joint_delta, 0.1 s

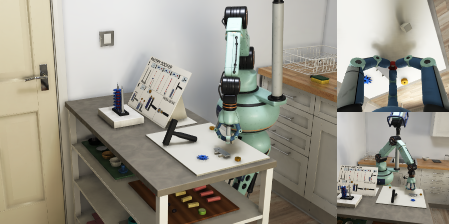R joints -48 40 97 -6 39 -63, 346 396 909, 0 0 -100, -42 91 0, 15, tips 0 -15 131, 13 7 131, -13 8 131. Torso joints 308. Base. Camera 1498 1943 1717, -46 -82 -33, -88 48 1

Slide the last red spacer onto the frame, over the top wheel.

R547460541503501466485t500505497i493496496m507496496
